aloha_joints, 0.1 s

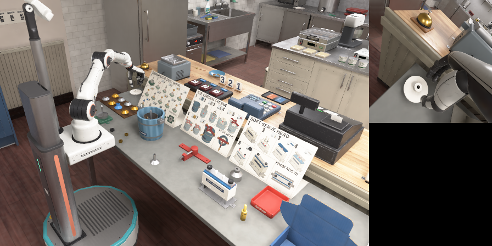R joints -37 53 60 -39 42 34, 744 467 90, -1 0 -100, 99 17 -1, 54, tips 21 29 177, 34 104 178, 9 104 178, -14 57 94, -30 55 85. Torso joints 510. Base. Camera -546 -1427 1133, 60 60 -53, 73 -69 4
[-0.649, 0.930, 1.049, -0.673, 0.739, 0.601, 0.40, 0.021, 0.029, 0.177, 0.034, 0.104, 0.178, 0.009, 0.104, 0.178, -0.014, 0.057, 0.094, -0.030, 0.055, 0.085, 0.510, 0.000, 0.000, 0.000]

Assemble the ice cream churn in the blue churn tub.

[-0.652, 0.944, 1.039, -0.679, 0.733, 0.612, 0.40, 0.021, 0.029, 0.177, 0.034, 0.104, 0.178, 0.009, 0.105, 0.178, -0.014, 0.057, 0.094, -0.030, 0.055, 0.085, 0.510, 0.000, 0.000, 0.000]
